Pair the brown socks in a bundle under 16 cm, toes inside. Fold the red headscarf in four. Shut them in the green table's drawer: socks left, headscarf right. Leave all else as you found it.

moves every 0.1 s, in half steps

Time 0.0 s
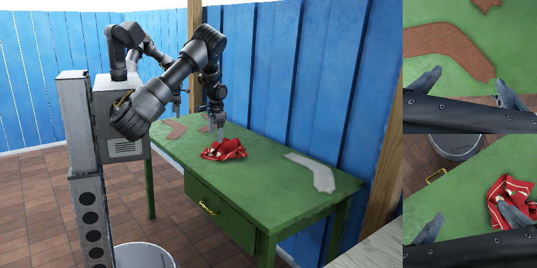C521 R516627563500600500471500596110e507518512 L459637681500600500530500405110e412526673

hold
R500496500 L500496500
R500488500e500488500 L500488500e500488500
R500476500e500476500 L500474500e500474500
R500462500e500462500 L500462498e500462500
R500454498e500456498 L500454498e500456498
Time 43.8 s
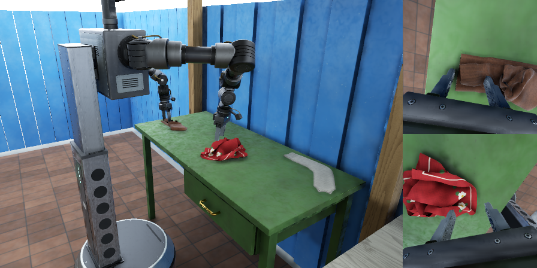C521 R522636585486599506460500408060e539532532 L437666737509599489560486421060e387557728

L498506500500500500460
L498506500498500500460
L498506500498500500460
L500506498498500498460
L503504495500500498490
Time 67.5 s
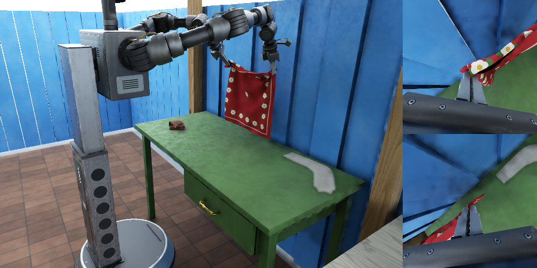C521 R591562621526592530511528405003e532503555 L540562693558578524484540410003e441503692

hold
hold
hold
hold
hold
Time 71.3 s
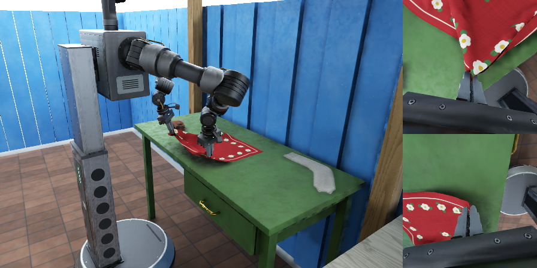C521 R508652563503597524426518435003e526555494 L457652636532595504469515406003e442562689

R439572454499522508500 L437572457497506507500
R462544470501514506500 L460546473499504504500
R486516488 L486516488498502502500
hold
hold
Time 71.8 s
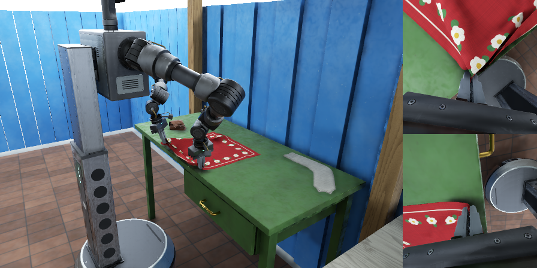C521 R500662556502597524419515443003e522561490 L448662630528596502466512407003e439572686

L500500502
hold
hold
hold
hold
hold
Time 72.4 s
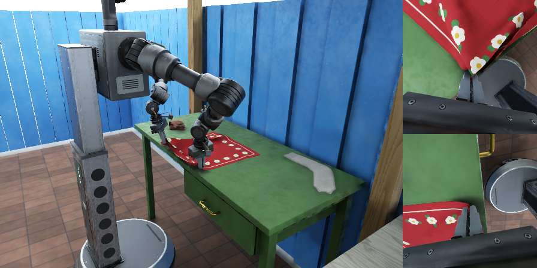C521 R500662556502597524419515443003e522561490 L448662630528596502466512407003e439572686

hold
R498500500498500500532 L498500500500500500532
hold
L500500500
hold
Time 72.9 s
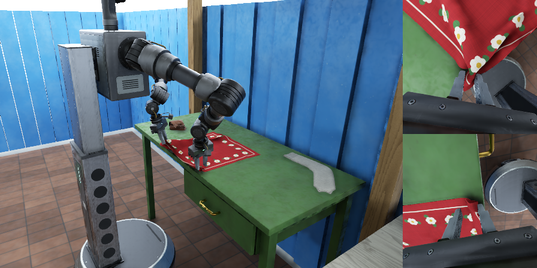C521 R500662557501597523419514443035e523561491 L448662630528596502466512407028e439572686

hold
hold
R502480500 L500480502
R502444502e509466492 L503444504
R514430512e517456503 L516432509500506502500
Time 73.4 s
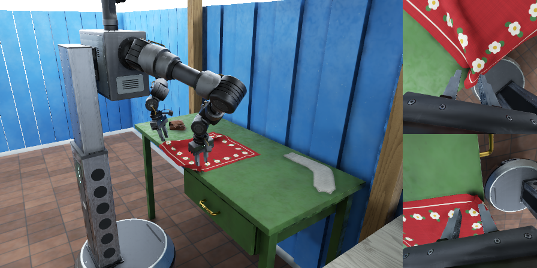C521 R500655557501597523419515443035e523558490 L449655630528596502465512407035e441568686

R533450524498500502503 L532450518501516504503
R552476537495500505505 L549476532499526508505
R562494548493500507500 L563494541498532509500
R564500549493500507500 L569500544496534509503
R566502549493500505500 L569502544498534509500e480472536
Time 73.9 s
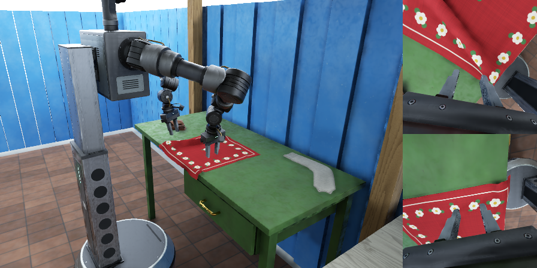C521 R514651567497598519419508443040e529553499 L463651639521598494443508418043e437558697

R568502546493498505505 L568500540498534509500e495466519
R568502546493498505500 L567502541498534509500e501474508
R568502548493500505503 L569502542498534511505e509480496
R568502548493500505500 L567502544498534511500e518480487
R552502539 L553500535499526506500e517482485
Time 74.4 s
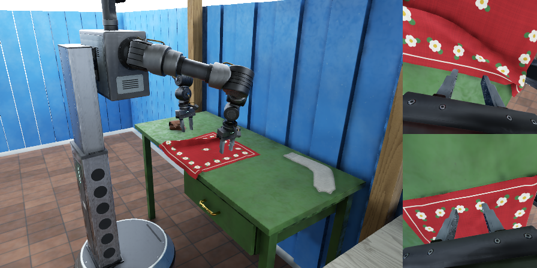C521 R532652579491599513419500442048e534552515 L480651650509599488421500438048e439551698

R526500518 L526500518500514502500
R505498503500500500500
hold
hold
hold
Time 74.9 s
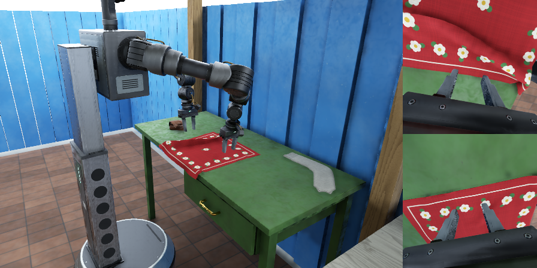C521 R533651580491599513419500442048e535552518 L482651651509599488419500441048e440550697

R500502502
L500502502
R500502500 L500502500
hold
hold
hold
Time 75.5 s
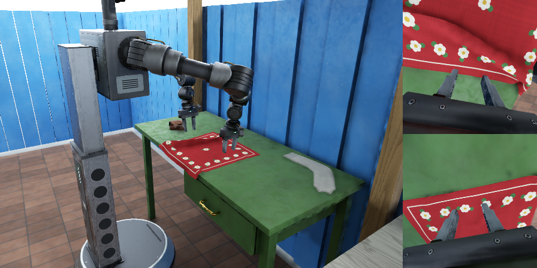C521 R534652580491599512419500442048e535552519 L482652651509599488419500441048e440551697

R497526496 L498528500
R494552491 L498556498500502500500
R494566489498502498500 L496568499
R495558493 L498560500
R495544497 L498546500
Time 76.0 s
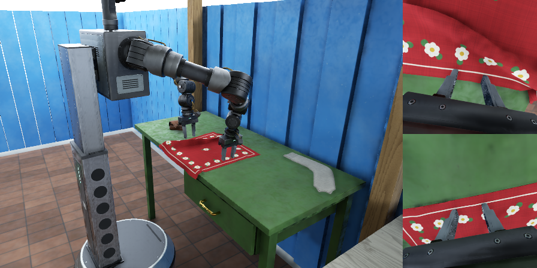C521 R533663579491599512418500442048e533559520 L482663651508599488419500442048e439559694

R497530496 L498530500
R500514500 L498514500
L498506500
hold
R500502500500500500490 L498506500500500502490
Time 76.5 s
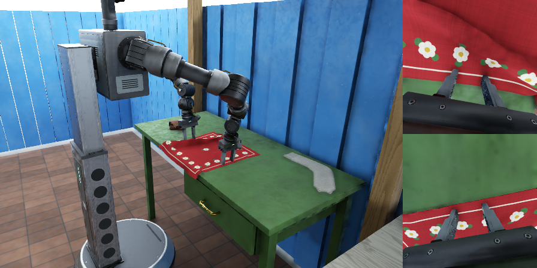C521 R532667578492599512418500442048e533561521 L482667651509599488419500442048e439562693

R500502500500500500490 L498506500500500500490
R500502500500500500490 L498506500500500500490
R502502500500500500490 L498506500500500500490
R502504500500500500490 L500506500500500500490
R500502500500500500490 L500506500500500500490
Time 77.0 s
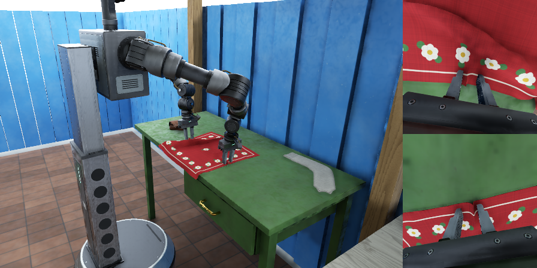C521 R532667578492599512418500442028e533561521 L482667651509599488419500442028e439562693

R500502500500500500490 L500506502500500500490
R500504502500500500490 L500506502500500500490
R502502502500500500491 L498506502500500500491
R502502502500500500491 L498506502500500500493
R502504500500500500495 L498506502500500502495
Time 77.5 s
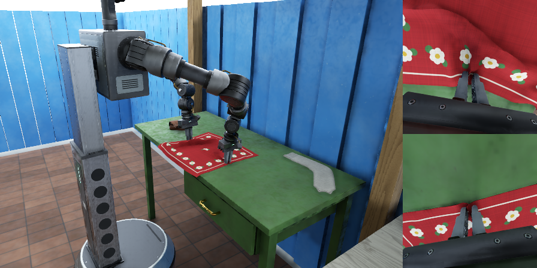C521 R532667578492599512418500442009e533561521 L482667651509599488419500442009e439562693

R500502500500500500495 L500506502500500502495
hold
hold
hold
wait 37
R513462504502500500500e508470490 L504466511501500496500e499470518
